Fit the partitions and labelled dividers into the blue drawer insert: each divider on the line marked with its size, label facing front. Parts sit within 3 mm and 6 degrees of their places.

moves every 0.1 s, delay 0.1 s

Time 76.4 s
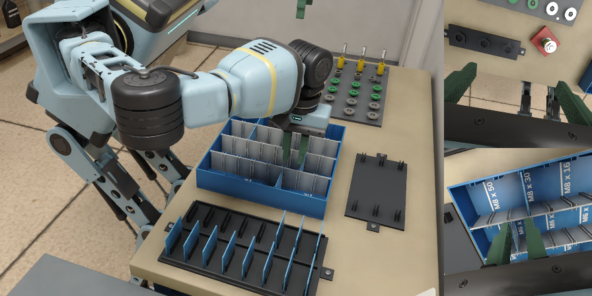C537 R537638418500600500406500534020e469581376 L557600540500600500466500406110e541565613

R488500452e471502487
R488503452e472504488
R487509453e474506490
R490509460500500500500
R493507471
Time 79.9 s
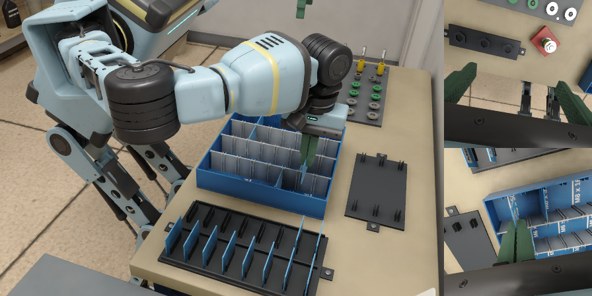C537 R544631415500600500406500534001e473578378 L557600540500600500466500406110e541565612

R523501543
R523503543
R522508542
R519509536e524502524
R514505526e516499518
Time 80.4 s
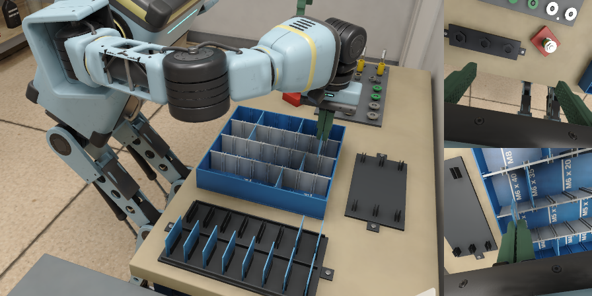C537 R557634440500600500406500534001e494578395 L557600540500600500466500406110e541565612

R508502514
R503501505
hold
hold
hold
R500502500
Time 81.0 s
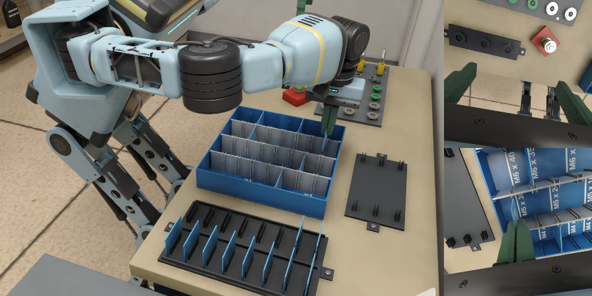C537 R559635444500600500406500535001e496578398 L557600540500600500466500406110e541565612

R500506500
R500511499
R500514500
R500519500
R500522500
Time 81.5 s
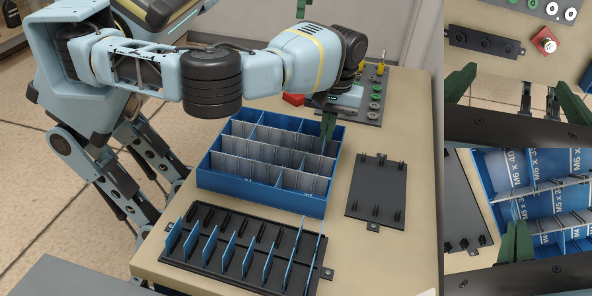C537 R559641444500600500406500534001e496581398 L557600540500600500466500406110e541565613

R500521500
R500516500
R500512500
R500507500
hold
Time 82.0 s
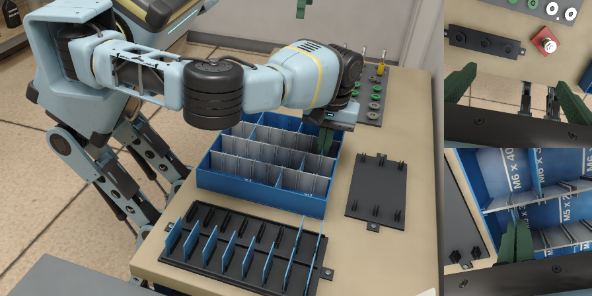C537 R559650444500600500406500534001e497586398 L557600540500600500466500406110e541565613

hold
R500501500500500500519
R500500500
hold
hold
R500498500
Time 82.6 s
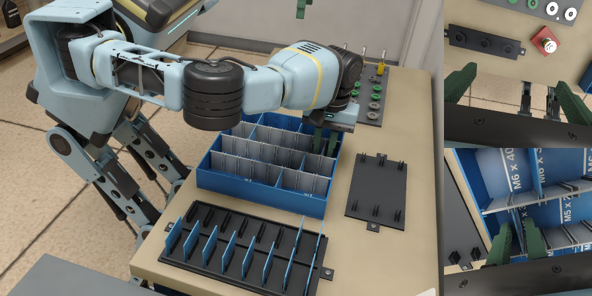C537 R559650444500600500406500534020e497586398 L557600540500600500466500406110e541565613

R500491500
R500482499
R498475494
R494474486
R490483472
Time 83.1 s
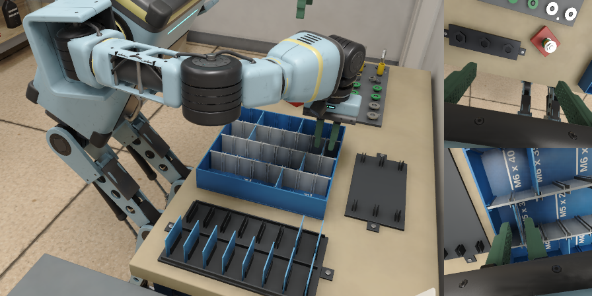C537 R558641442500600500406500534020e494581396 L557600540500600500466500406110e541565613

R485494460e475495475
R482500453e471497473
R482500451
R482500451
R482501452
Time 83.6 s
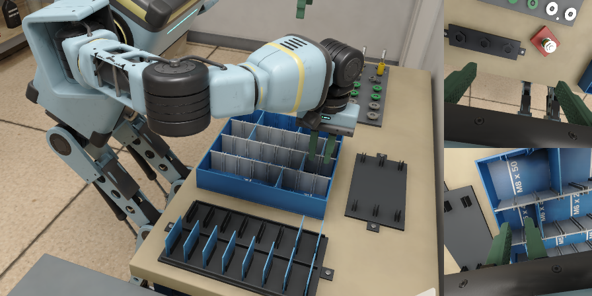C537 R550638418501600500406501534020e479580382 L557600540500600500466500406110e541565613

R482500452
R482501451
R482505451
R483509454e475505488
R487509464e481502492
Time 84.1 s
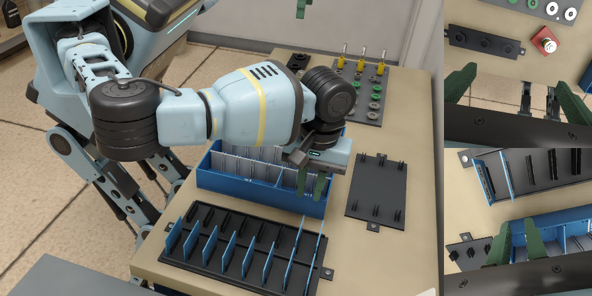C537 R540640391501600500406500534020e463583373 L557600540500600500466500406110e541565613

R491506476
R496502489500501500500
hold
R500500500
hold
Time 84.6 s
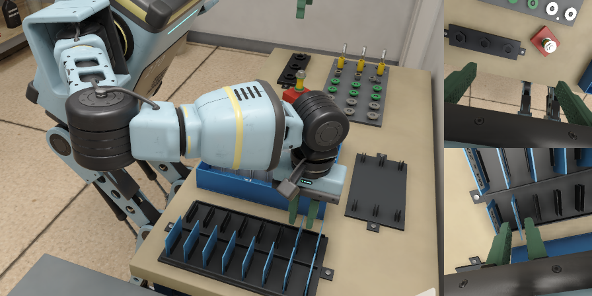C537 R537642382500600500406500535020e460584371 L557600540500600500466500406110e541565612

R500501500
R500507500
R501513500
R501515500
R500515500
R500510500500499500500
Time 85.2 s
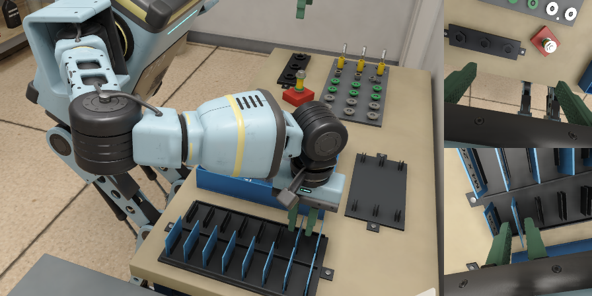C537 R537648382500600500406500535020e461586371 L557600540500600500466500406110e541565612

R499505500
R500502500
R500501500
hold
R500500500500500500480
hold
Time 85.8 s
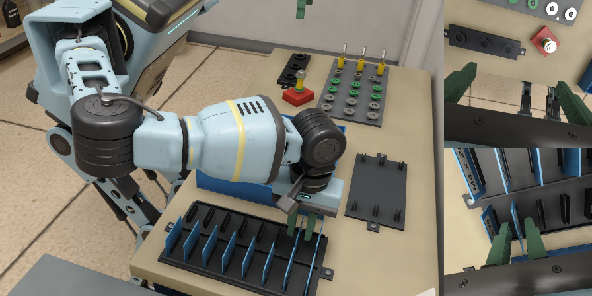C537 R537650382500600500406500534020e461587371 L557600540500600500466500406110e541565612

hold
hold
R500498500
R500491500
R500482500
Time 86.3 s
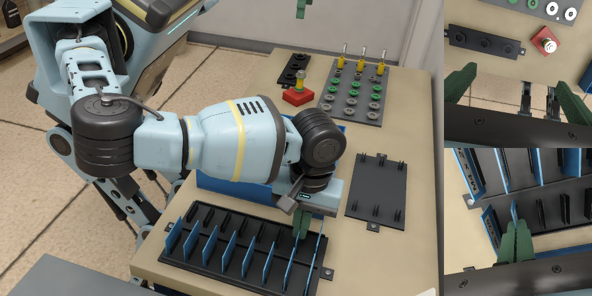C537 R537649382500600500406500534001e460586371 L557600540500600500466500406110e541565612

R499469501
R498460504
R492467515
R486481527e492489499
R481491536
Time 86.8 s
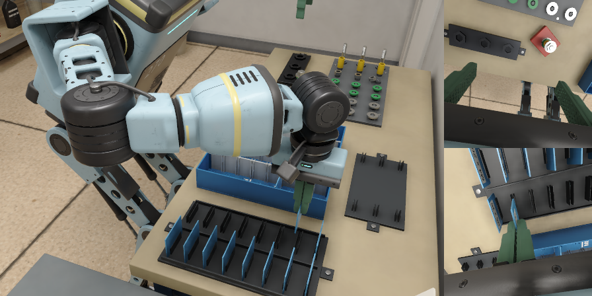C537 R534633387501600500406501534001e458580371 L557600540500600500466500406110e541566612

R477497542
R476500544
R477502545501500500500
R477506545
R477510542e503500501
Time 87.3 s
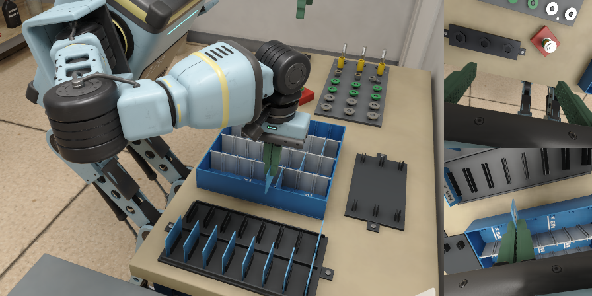C537 R522632410501600500406501534001e455580370 L557600540500600500466500406110e541566612

R483508532e505498502
R489504521e505498502
R495502511
hold
hold
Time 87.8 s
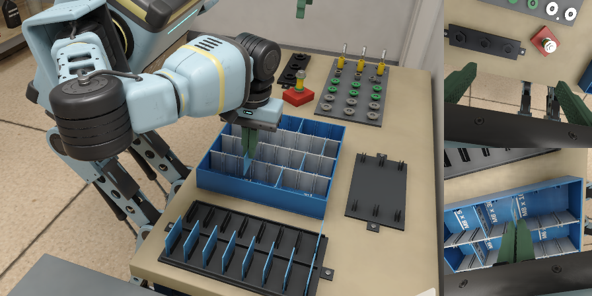C537 R515635423501600501406500534001e457579371 L557600540500600500466500406110e541565612

hold
R500502500
R500505500
R500509500499500500500
R500514500
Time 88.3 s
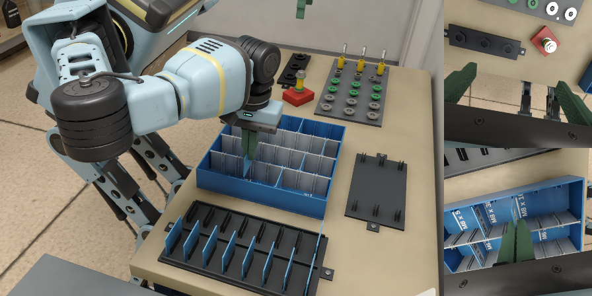C537 R515637423501600501406500534001e457580371 L557600540500600500466500406110e541565613

R500519500
R500522500
R500521500
R500517500
R500511500
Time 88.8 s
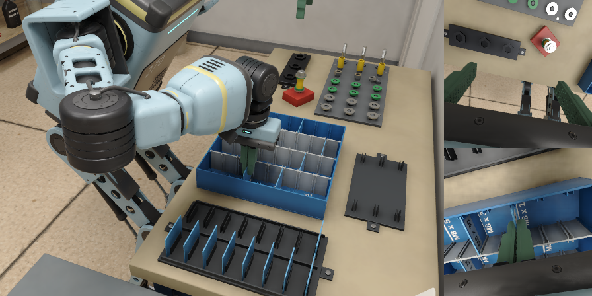C537 R515647423500600500406500534001e458584371 L557600540500600500466500406110e541565613

R500507500
hold
R500501500
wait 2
R500501500500500500519
R500500500
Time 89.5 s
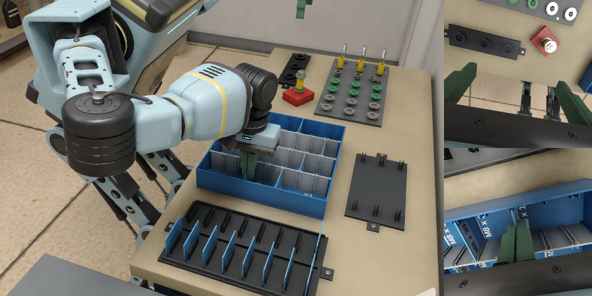C537 R515650423501600500406501534006e458586371 L557600540500600500466500406110e541565613

hold
hold
R500495500
R500486500e499490500
R502478497
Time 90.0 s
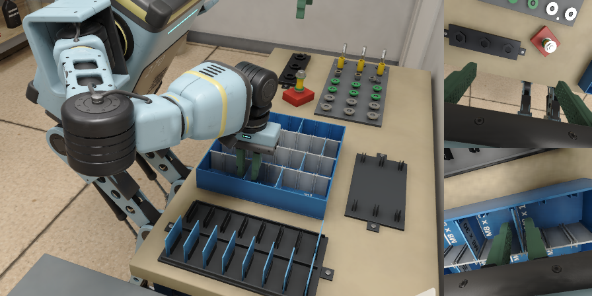C537 R515647423501600500406501534020e458584371 L557600540500600500466500406110e541566612

R505473492
R512478482
R521490469
R527498461
R529500457
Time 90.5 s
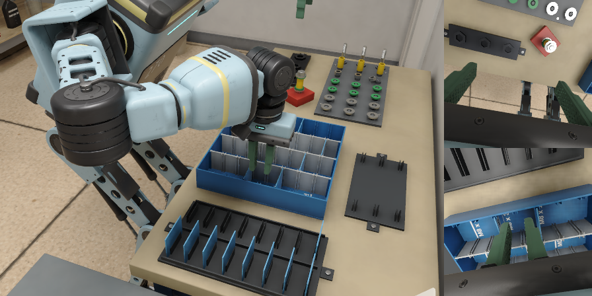C537 R524638411500600500406500534020e457582371 L557600540500600500466500406110e541566612

R529500457e508499503
R529500457500500500500e511498504
R530503457
R529509457
R525510464
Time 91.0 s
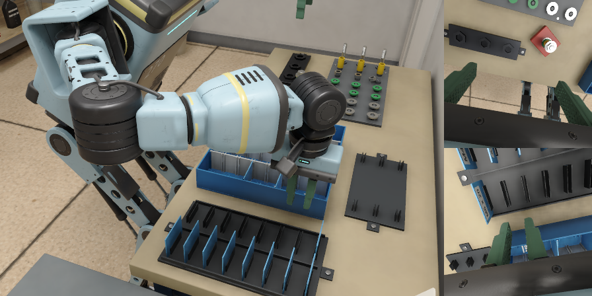C537 R540640387500600501406500534020e464583373 L557600540500600500466500406110e541566612

R519508474
R511504485
R504501494
hold
hold
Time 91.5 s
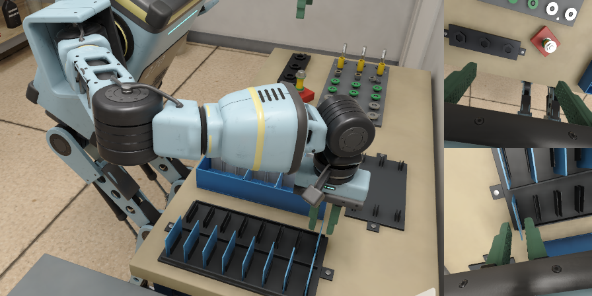C537 R545642379500600500406500534020e468584375 L557600540500600500466500406110e541566612

R501508501
R501515501
R500517500
R500514500
R500510500
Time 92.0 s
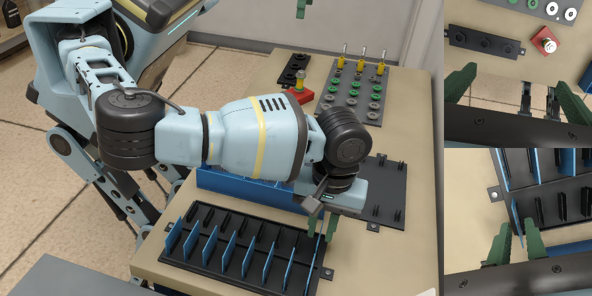C537 R545648379500600500406500534020e468586375 L557600540500600500466500406110e541566612

R500505500
hold
hold
R500500500500500500480
hold
hold
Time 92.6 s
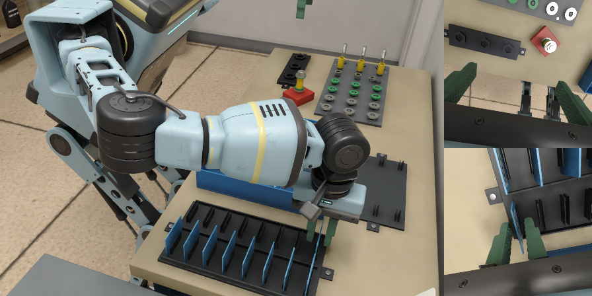C537 R545650379500600500406500534012e468587375 L557600540500600500466500406110e541566612

hold
R500498500
R500491500
R500481500
R500468502e501484501
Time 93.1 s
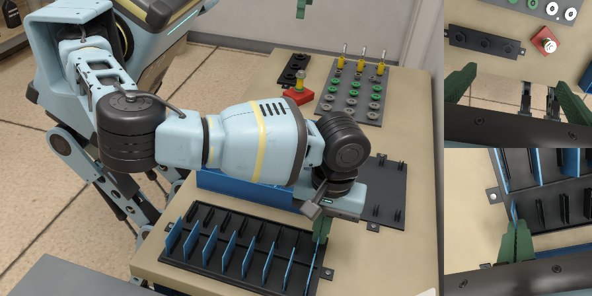C537 R545647379500600500406500534001e468586375 L557600540500600500466500406110e541566612

R499460506
R495467518
R491481531
R488492541
R487498547
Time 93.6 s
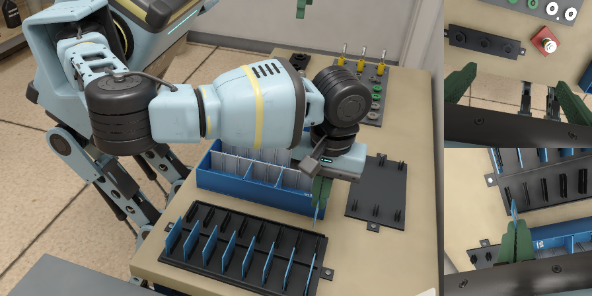C537 R543632389501600500406501534001e466579374 L557600540500600500466500406110e541565612

R487499550
R487499550e504493503
R486500550
R486501550
R486506550500500500500
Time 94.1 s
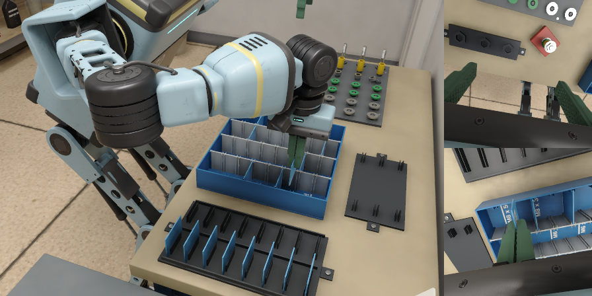C537 R535632417501600500406501534001e469577376 L557600540500600500466500406110e541565613

R487509546
R490508536
R494504524
R497501512
hold
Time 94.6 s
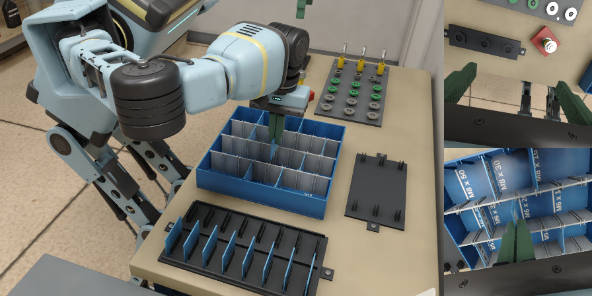C537 R529635435501600500406501534001e475577380 L557600540500600500466500406110e541565613

hold
hold
hold
R500504500
R500507500e500500500
R500511500
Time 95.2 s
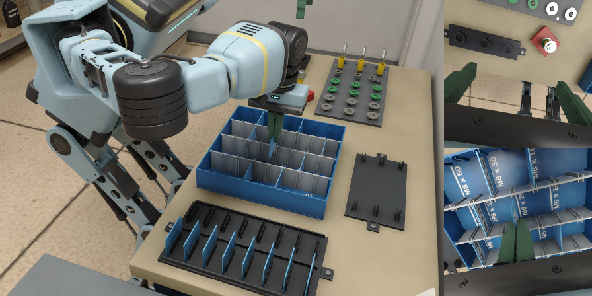C537 R529636436501600500406501534001e476578380 L557600540500600500466500406110e541565613

R500514500
R500519500
R500523500
R500521500
R500517500
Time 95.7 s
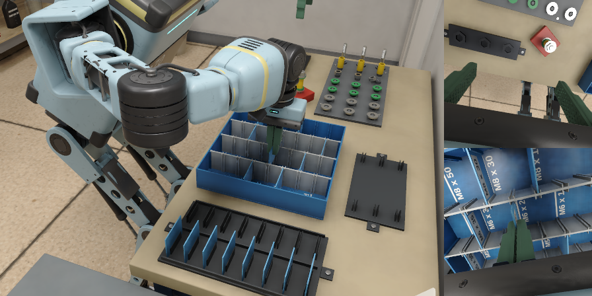C537 R529645436500600500406500534001e476582380 L557600540500600500466500406110e541565613

R500511500
R500507500
R500503500
hold
hold
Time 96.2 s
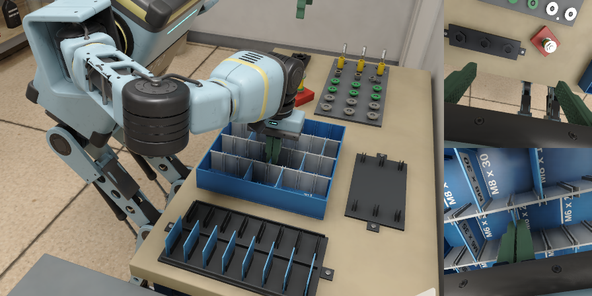C537 R529650436501600500406501534001e477584380 L557600540500600500466500406110e541565613

R500501500500500500519
R500500500
hold
hold
R500495500
R500487501
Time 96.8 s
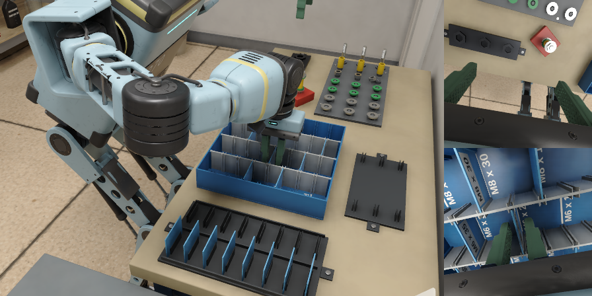C537 R529650436501600500406501534020e477584380 L557600540500600500466500406110e541565613

R498479498e495487498
R494474494
R486478486
R476489475
R469497466
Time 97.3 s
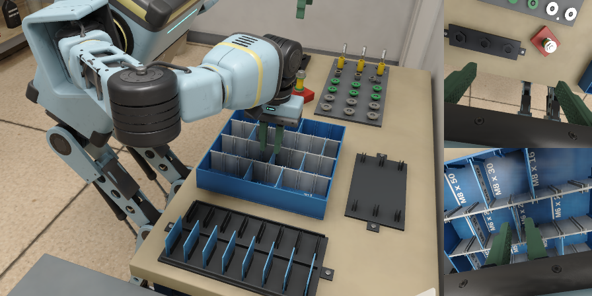C537 R525639432501600500406501534020e468579375 L557600540500600500466500406110e541565613

R466500463
R465500463
R466500464
R466500464500501501500
R465500463
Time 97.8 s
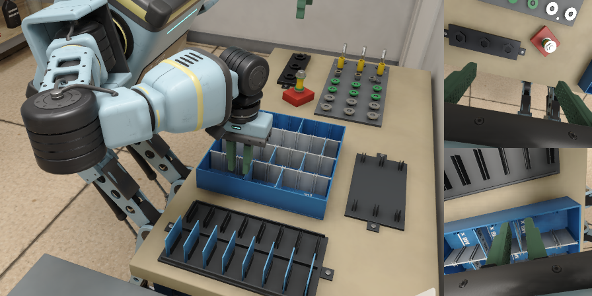C537 R506638411501600500406501535020e439584367 L557600540500600500466500406110e541565613

R465500463500500501500
R465501463
R465504463
R466508464
R471509469
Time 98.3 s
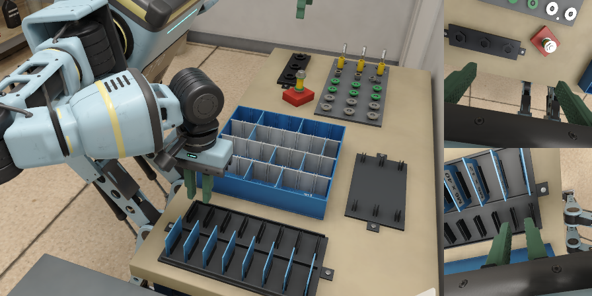C537 R487640391501600500406500535020e410590369 L557600540500600500466500406110e541565613

R479507478e474508509
R488504488e486507506
R496502495
hold
hold
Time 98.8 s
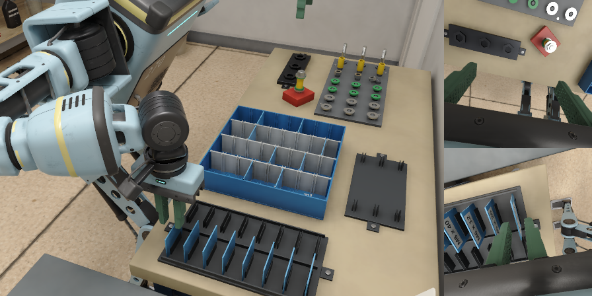C537 R479642382500600500406500535020e402592371 L557600540500600500466500406110e541566612

hold
R500506500
R500512500
R500515500
R500514500501500500500
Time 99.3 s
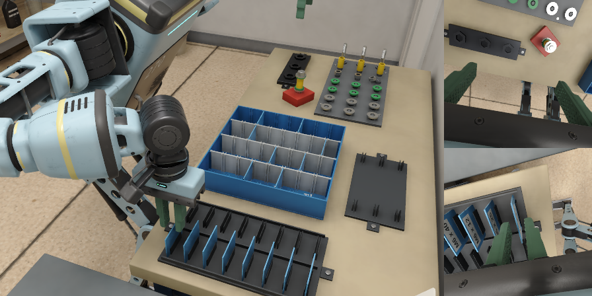C537 R479646382500600500406500535020e402592371 L557600540500600500466500406110e541566612

R501509500
R500505500
R500502500
hold
R500500500500500500480
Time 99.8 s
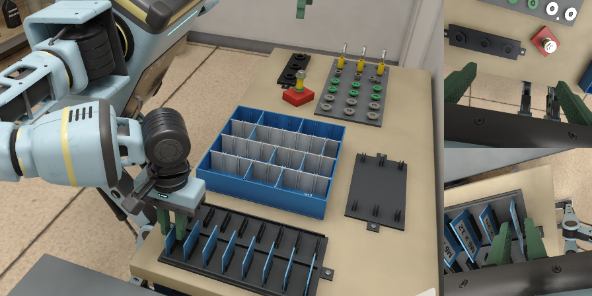C537 R479650382500600501406500535020e402593371 L557600540500600500466500406110e541566612

hold
hold
R500500500
R500499500
R500491500
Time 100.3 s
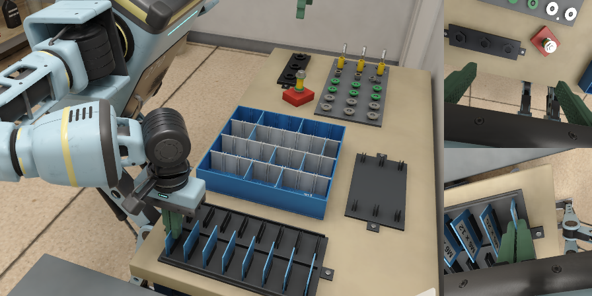C537 R479650382500600500406500535001e402593371 L557600540500600500466500406110e541566612

R500480500
R501467501
R503460505
R511468516
R520482527
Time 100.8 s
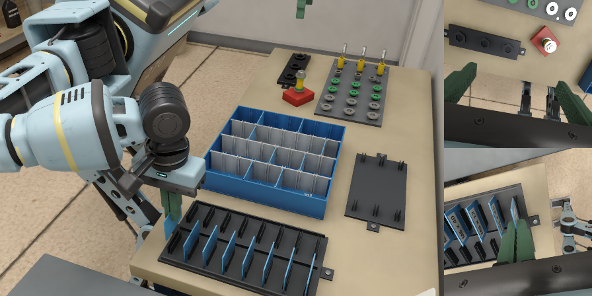C537 R480634384500600500406500535001e406591370 L557600540500600500466500406110e541566612

R527492535e538487490
R530498540e544484492 Le499497501
R531500542e549483495
R530500542
R531499542500500499500
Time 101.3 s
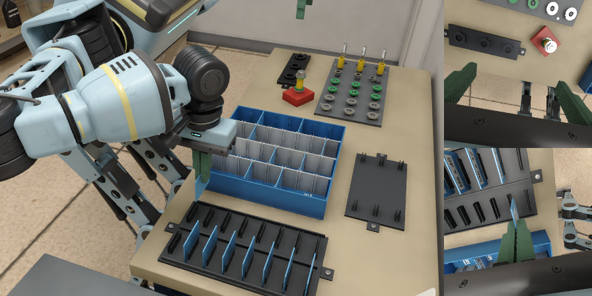C537 R495631405500600500406500535001e431583366 L557600540500600500466500406110e541565613

R531500542
R531500542
R531500542e553486514
R530500542
R530500542
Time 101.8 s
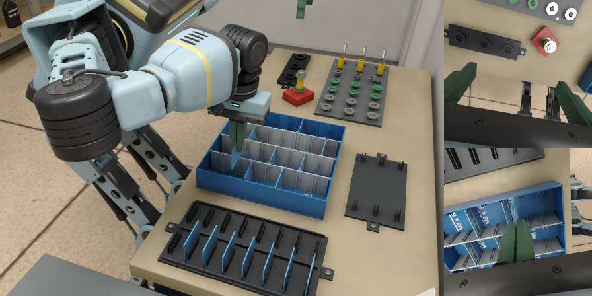C537 R512631428500600500406500535001e461576373 L557600540500600500466500406110e541565612

R531500542
R531500542500500499500
R531500542e544494532
R531500542e541493535
R530504541
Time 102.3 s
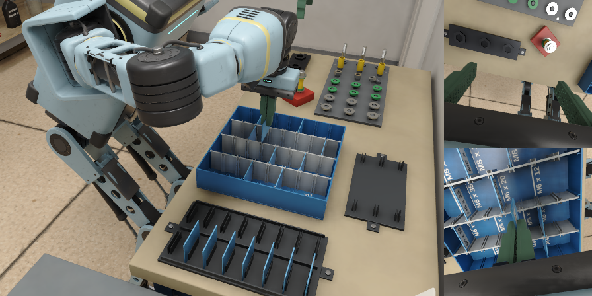C537 R529631452500600500406500535001e487573390 L557600540500600500466500406110e541565613

R528509539
R522508531
R515504521
R507501510
R502501502
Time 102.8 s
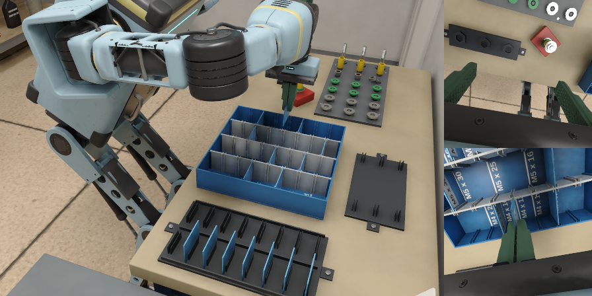C537 R541634469500600501406500535001e499575403 L557600540500600500466500406110e541565613

hold
R500500499
R500500500
R500503500
R500507500
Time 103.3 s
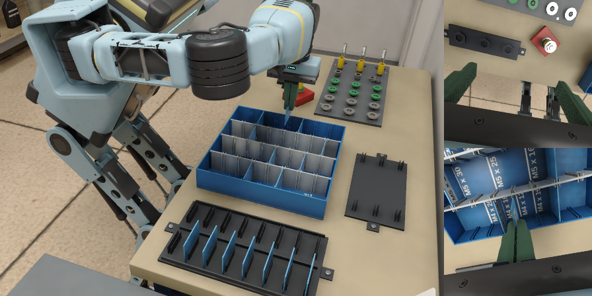C537 R541635469501600501406500535001e499575403 L557600540500600500466500406110e541565613

R500512500
R500515500
R499519500
R500522499
R500521499e502508501
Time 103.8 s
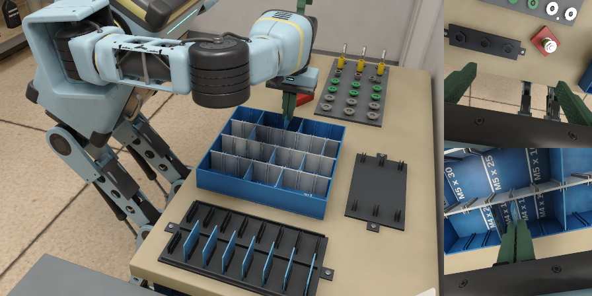C537 R541643469501600501406500535001e500579403 L557600540500600500466500406110e541565613

R501517500
R501511500
R500506500
R500504499
hold
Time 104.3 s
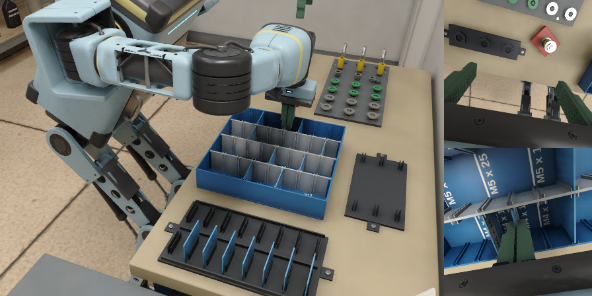C537 R541650469501600501406500535001e500582403 L557600540500600500466500406110e541565613

hold
R500500500
hold
hold
hold
R500500500500500500519
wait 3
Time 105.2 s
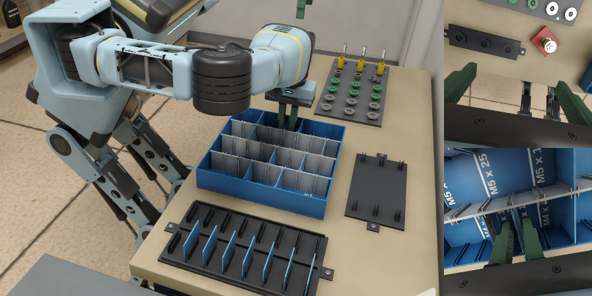C537 R541650469501600501406500535020e500582403 L557600540500600500466500406110e541565613

R500497500
R500488500
R499479497
R495474491
R489477482
